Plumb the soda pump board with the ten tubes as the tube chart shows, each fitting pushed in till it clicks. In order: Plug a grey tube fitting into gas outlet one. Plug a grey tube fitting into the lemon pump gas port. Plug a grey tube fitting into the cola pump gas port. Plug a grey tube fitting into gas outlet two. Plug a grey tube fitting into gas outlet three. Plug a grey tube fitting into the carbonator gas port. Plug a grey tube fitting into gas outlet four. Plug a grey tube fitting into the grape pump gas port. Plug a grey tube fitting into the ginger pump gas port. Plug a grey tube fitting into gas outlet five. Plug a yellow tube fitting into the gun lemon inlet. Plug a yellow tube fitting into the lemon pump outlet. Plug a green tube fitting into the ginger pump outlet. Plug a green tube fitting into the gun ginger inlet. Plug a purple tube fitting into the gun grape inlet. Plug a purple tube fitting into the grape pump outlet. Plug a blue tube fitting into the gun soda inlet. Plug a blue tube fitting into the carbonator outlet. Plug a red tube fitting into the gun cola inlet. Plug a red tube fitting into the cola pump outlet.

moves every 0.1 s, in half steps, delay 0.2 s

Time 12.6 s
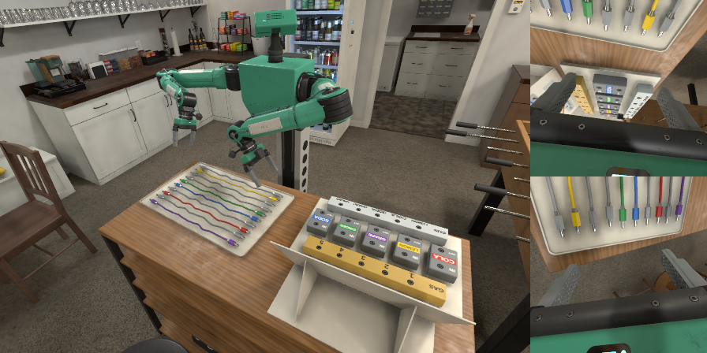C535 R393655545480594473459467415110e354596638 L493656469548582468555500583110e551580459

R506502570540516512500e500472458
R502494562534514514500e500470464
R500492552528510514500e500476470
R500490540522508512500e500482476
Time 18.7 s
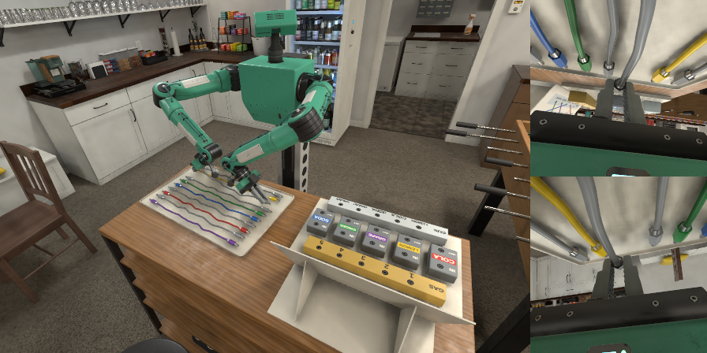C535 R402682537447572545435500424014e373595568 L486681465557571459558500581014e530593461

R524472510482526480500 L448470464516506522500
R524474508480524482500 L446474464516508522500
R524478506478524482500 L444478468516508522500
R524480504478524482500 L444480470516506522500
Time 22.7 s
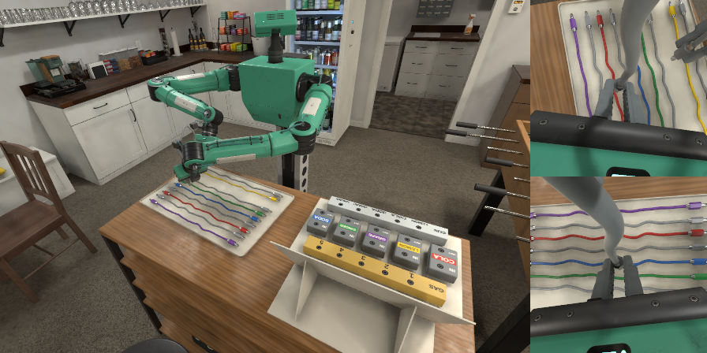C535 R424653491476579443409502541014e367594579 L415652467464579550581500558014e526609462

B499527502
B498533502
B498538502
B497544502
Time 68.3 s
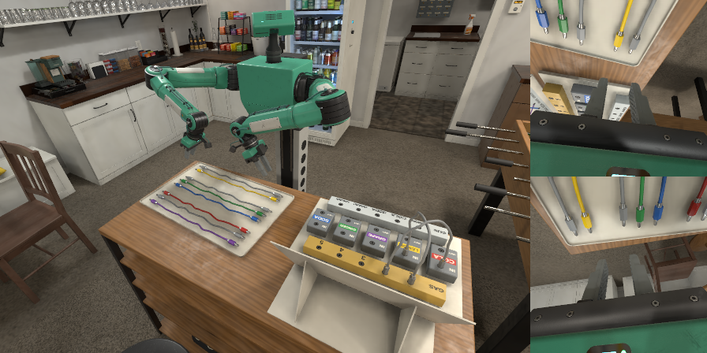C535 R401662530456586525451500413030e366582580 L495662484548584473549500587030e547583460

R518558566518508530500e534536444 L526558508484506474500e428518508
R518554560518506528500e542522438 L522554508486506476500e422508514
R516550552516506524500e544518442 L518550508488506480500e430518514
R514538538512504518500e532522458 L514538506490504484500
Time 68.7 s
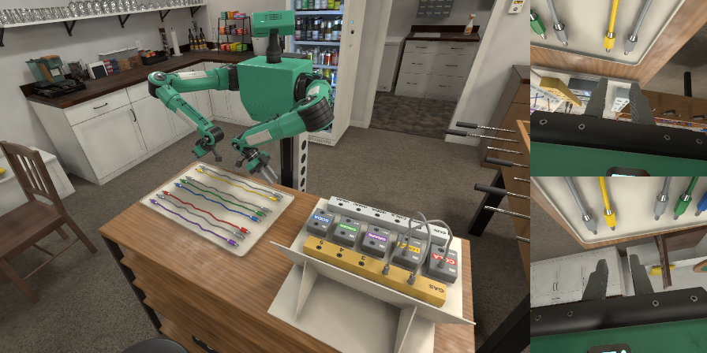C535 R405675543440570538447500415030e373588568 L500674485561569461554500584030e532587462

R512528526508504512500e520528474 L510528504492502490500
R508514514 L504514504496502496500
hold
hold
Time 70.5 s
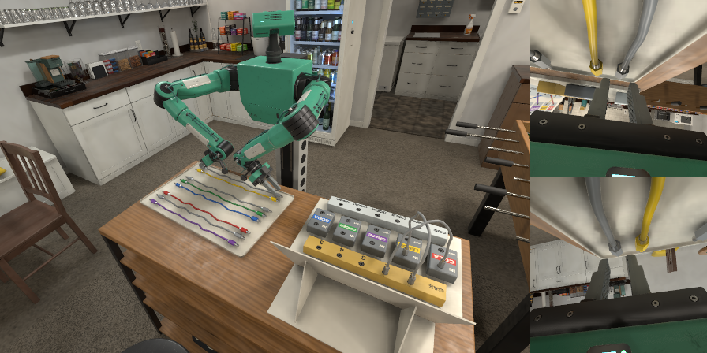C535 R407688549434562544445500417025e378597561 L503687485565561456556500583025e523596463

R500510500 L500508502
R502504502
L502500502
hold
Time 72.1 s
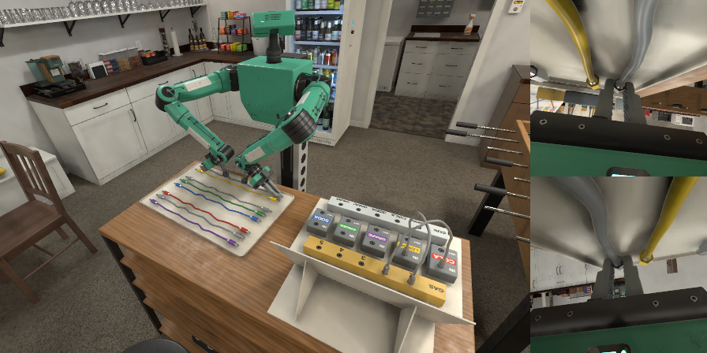C535 R407691549434561543445500417014e379599560 L503690485565561456556500583014e523598463

R506456500492512488500 L488454494506490510500
R510436496488518484500e468450538 L480436486510482516500
R510428492486522482500e464446546 L474430478512478522500
R508430486482524480500e464454552 L470430470512476526500
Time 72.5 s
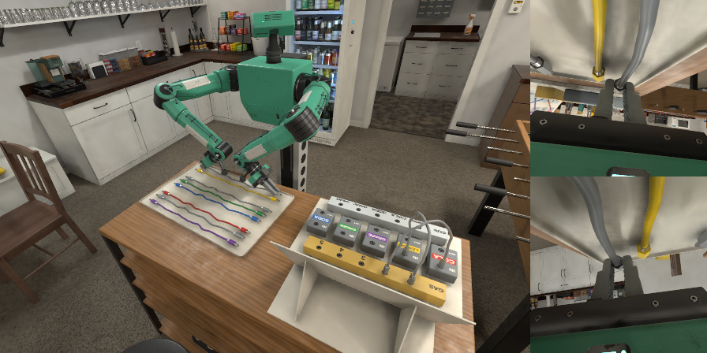C535 R407685549440567544440500420014e375593565 L501684484564566461552500585014e529592462

R506438482482524480500e464464554 L468436468510476526500
R504442480482524480500e470470552 L466442470510476526500
R504444480480526482500e472470552 L466444468508476526500
R504446480478526482500 L468446468506476526500
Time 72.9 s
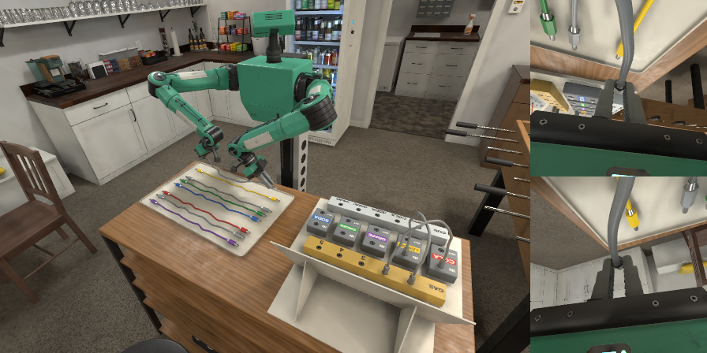C535 R409671545458580544427500431014e368584576 L494670477556580479536500593014e542583460

R504448480478524484500 L468446468506476526500e534476502
R504450478478524484500 L466450470504476526500e530480502
R506452476478524486500 L464450470502476528500
R506454474476524486500 L464454472502476528500
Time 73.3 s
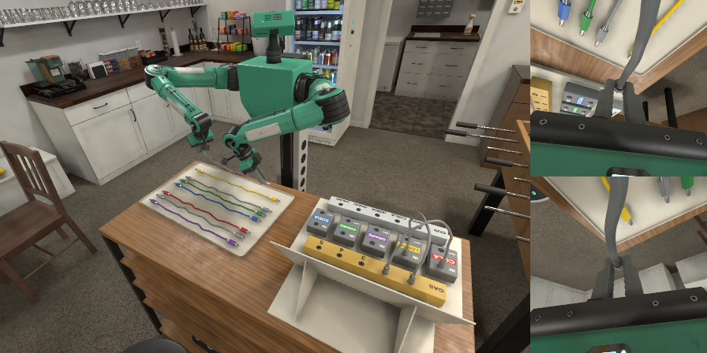C535 R410660541476590536416500446014e363579587 L487659470543590492519499598014e551578460

R508454472476524488500 L464454474502476528500
R508454472474524490500 L462456476500476528500
R510456470474524490500 L462456478498476528500
R510456470474524490500 L462456480498476528500
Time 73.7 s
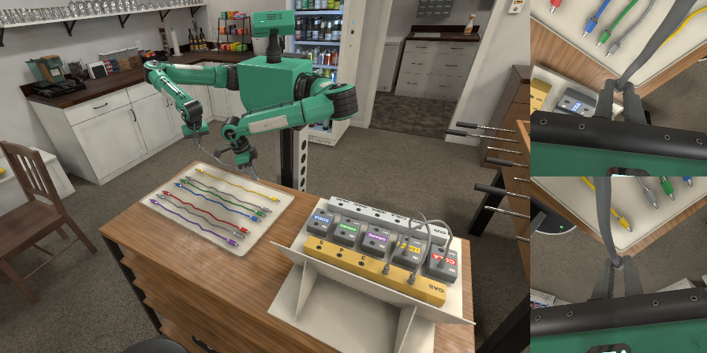C535 R411650534491597523408500462014e360577595 L479649464525597500501500600014e557577461

R510458468474524492500 L462456480496476528500
R510458466472524494500 L462458480494476526500
R510458466472524496500 L462458484494476526500e508486504
R510458466472526496500e500484514 L460458486494476528500
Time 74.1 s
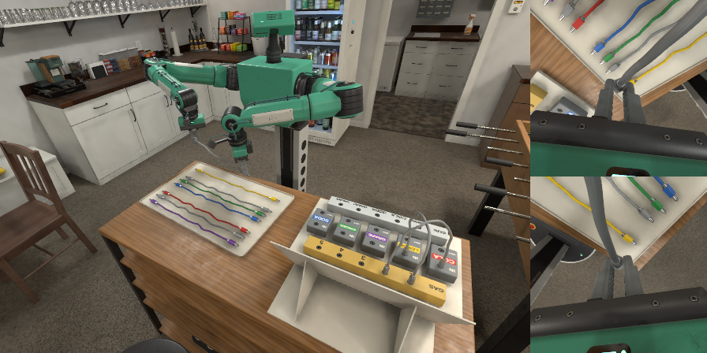C535 R412641527499600505402500479014e358575601 L470640460505600501483500599014e561576461

R510460464472524496500e502484508 L462458486492476528500
R510460462472524498500 L462460486490476526500
R510460462472524500500 L462460486488476526500
R510460462472524502500 L462460488488476524500
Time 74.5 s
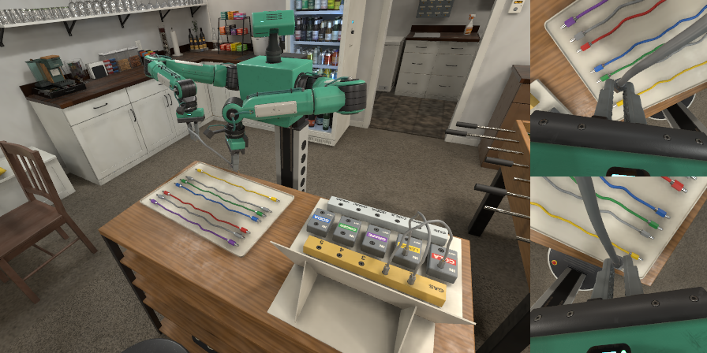C535 R414633519501599485400500497014e359571603 L462632456485599495466500594014e563573462

R510460460472524502500 L464460490488476524500
R510460458472524502500 L464460490486476524500
R508460458472524504500 L464460490484476524500
R508460458474524506500 L464460492484476522500
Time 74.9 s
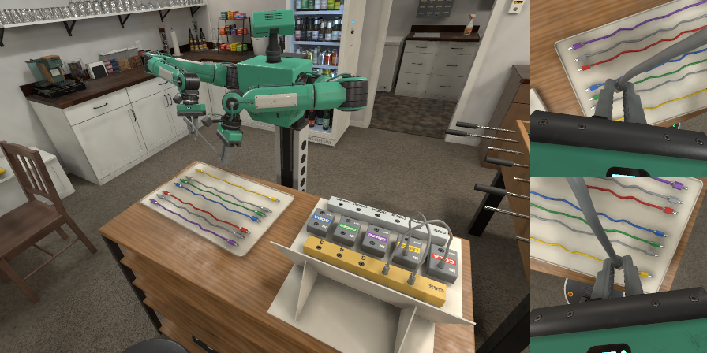C535 R416624511495594465401500515014e360568602 L453624453470594483449500586014e563571462

R506462460474524508500e520472474 L464462494482476522500
R506466462476522508500 L468466496482478520500
R506470466478518508500 L474470498486482516500
R504476474484514506500 L482476498490486512500
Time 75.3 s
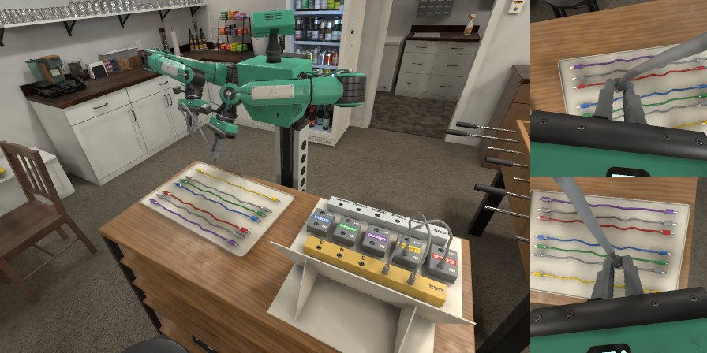C535 R417617501484585450405500532014e364563597 L445616451460585466435500576014e560567463

R502482484490510504500 L486484500492490508500e484488504
R502490494494506502500 L494490502
R500494500
hold
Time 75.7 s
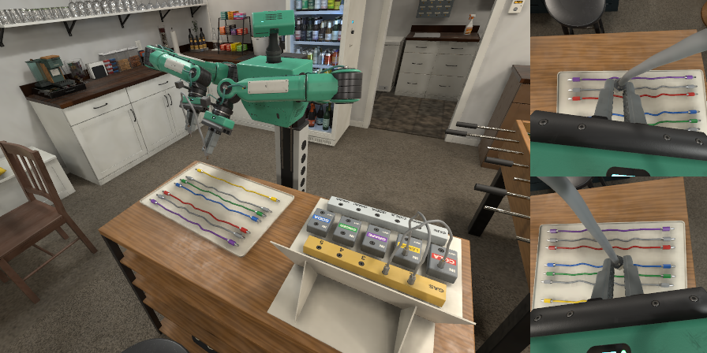C535 R418613496475579444409501541014e366561593 L441612451457579456428499569014e558565464

hold
hold
hold
L500498502 B500502500
B500507501
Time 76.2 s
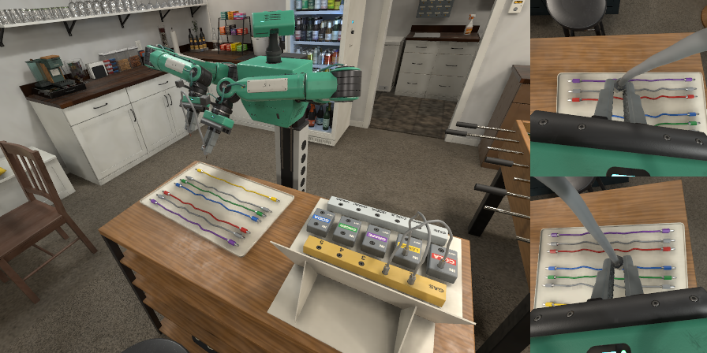C535 R418612496475579444409501541014e366561593 L441612451457579456428499570014e558565464

B499516501
B499525502
B498533503
B498540504
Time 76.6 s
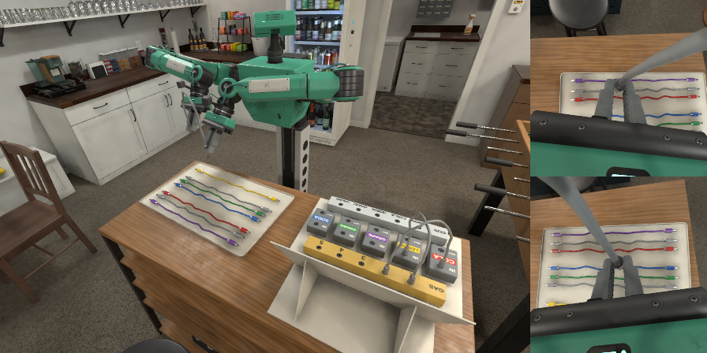C535 R422612493476579444409501541014e371561589 L446612448458579456428500569014e563565461

B497547504
B497553504
B497559505
B497564506
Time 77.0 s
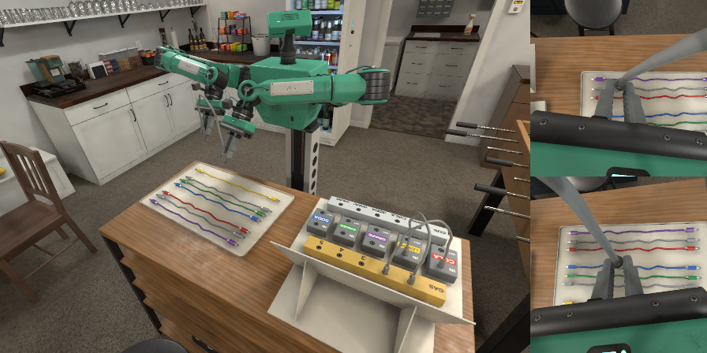C535 R441612482476579443408501540014e388561578 L465612437458579456427500568014e582565452

B497568506
B496570506
B496572506
B496573506
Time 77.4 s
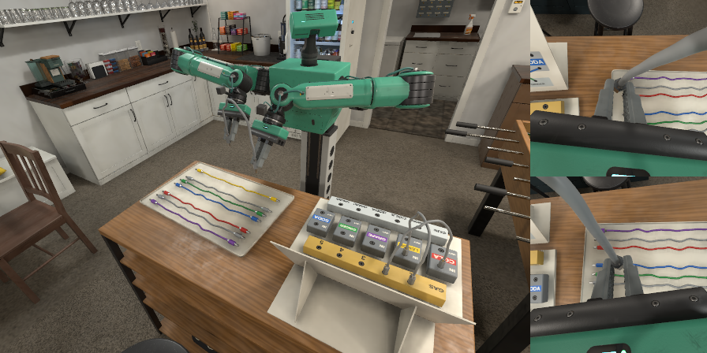C535 R467612465477579443408501539014e413561561 L492612421459579455426499567014e608565438

B496572506
B496570507
B496568506
B496564506
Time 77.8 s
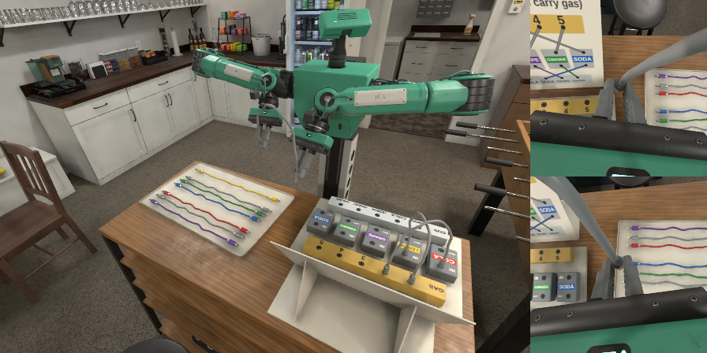C535 R497612449478579443407501537014e440561543 L522612405459579454425499566014e638565424

L500498504498500500500 B497560505
B497555505
B498549504
B498541504
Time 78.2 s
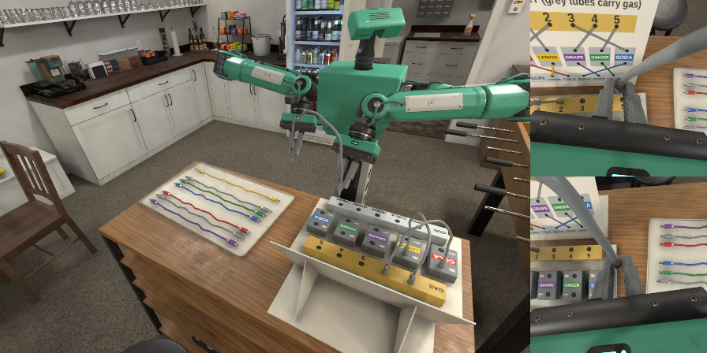C535 R521612435479579442406501535014e463561529 L548612392460579453424500565014e663565413

B498534503
B498526502
B499518501
B500509501
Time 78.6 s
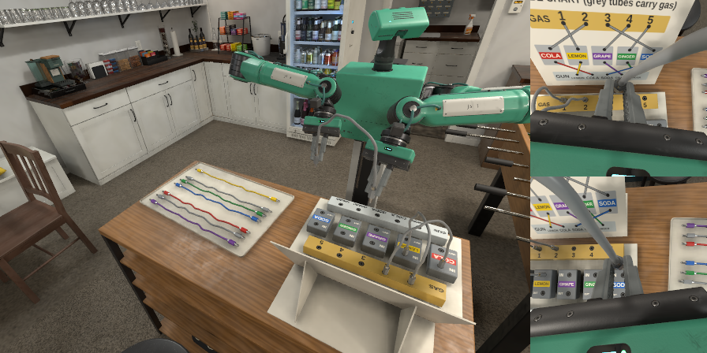C535 R536612427479579442406501535014e477561521 L563612384460579453423500564014e677565406

hold
hold
hold
hold
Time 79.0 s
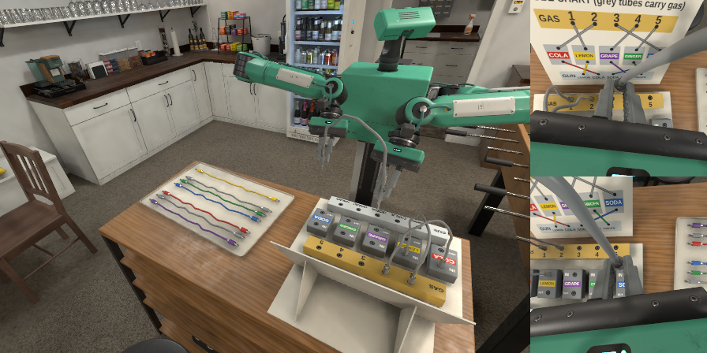C535 R538612426479579442406501534014e479561519 L565612383461579453423500564014e680565405

hold
hold
hold
hold
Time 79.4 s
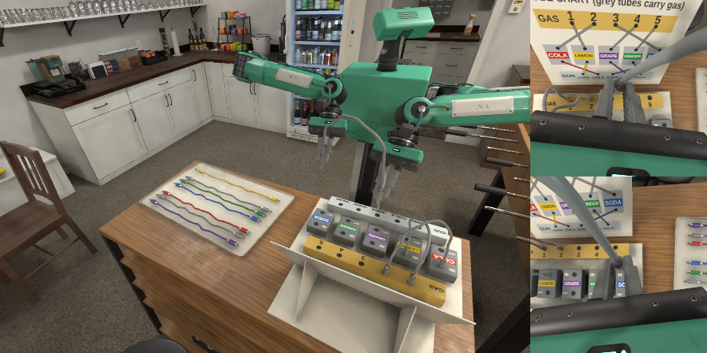C535 R538612426479579442406501534014e479561519 L565612383461579453423500564014e680565405

R500522504 L500522504
R502548504 L500548506
R500572504 L498574504
R500586504e494540480 L498586504e488536490
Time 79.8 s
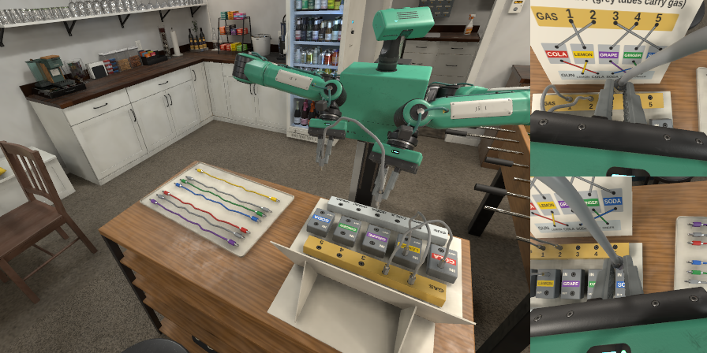C535 R538617427479579442406501534014e478563518 L565617384461579453423500564014e679567405

R500594504e496544478 L498594506e486538488
R502594504500498502500e496548476 L500592506e486544488
R502592504e498554476 L500594506e486550488
R502592504e498556478 L500594504e484552488
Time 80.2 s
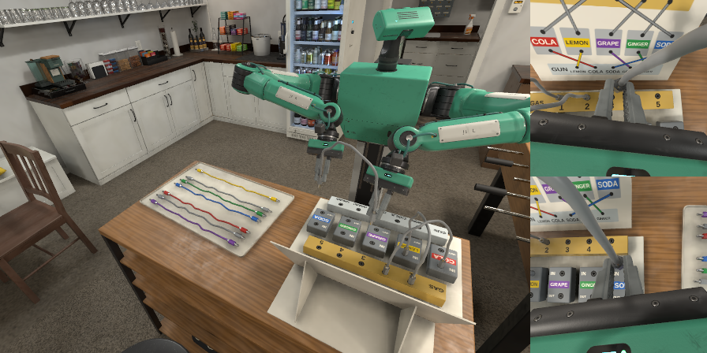C535 R538636427479579442406500534014e477572514 L564636384461579453423500564014e677575402

R500592504e500558480 L500592504e480548490
R500592504e498558482 L502592502
R500584504e500554484 L502584502
R502570502e504544484 L502572504
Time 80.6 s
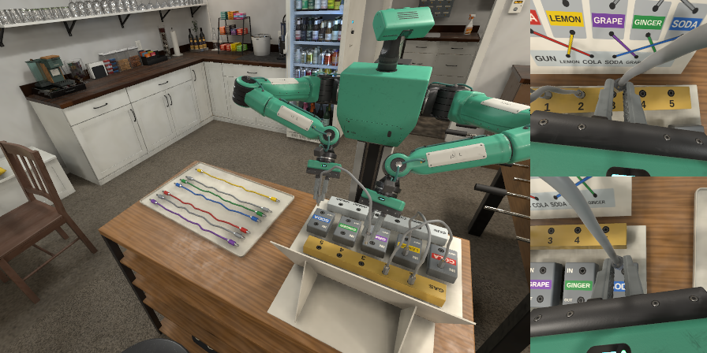C535 R538657427479579442406500534014e477584510 L564657384460579453423500564014e674585400

R502554502 L502554504
R500536502 L502536504
R500518504 L500516502
L500504502
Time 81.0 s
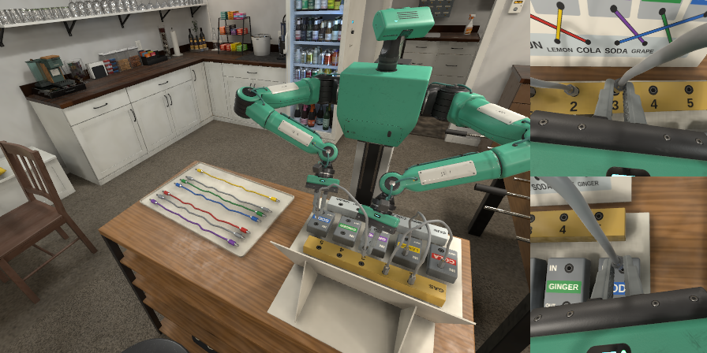C535 R538669427479579442406500534014e477592508 L564669384460579453423499564014e673593399

hold
hold
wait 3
R502496502
hold
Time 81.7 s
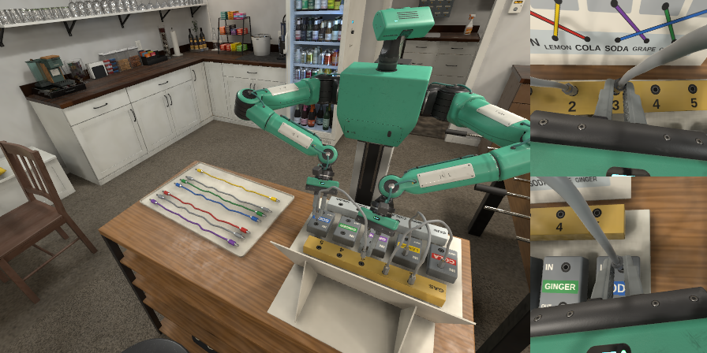C535 R538670427480579442406500534014e477592508 L564670384460579453423499564014e672593399

R502498502
hold
R500500502 L500500502
R500508502 L500506502
R498516504 L502514502
R498520504 L502518502
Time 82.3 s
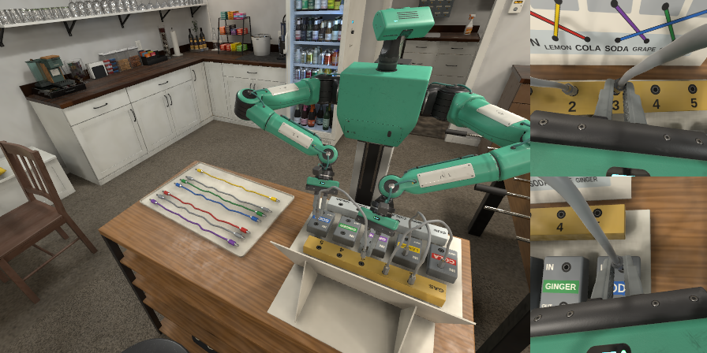C535 R538670427479579442406500534014e477593507 L564670384460579453423499564014e672594399

R500518502 L502518502
R502518502 L500518504500502498500
R502518502 L502520504
R500522502502500500500e506510492 L502522502
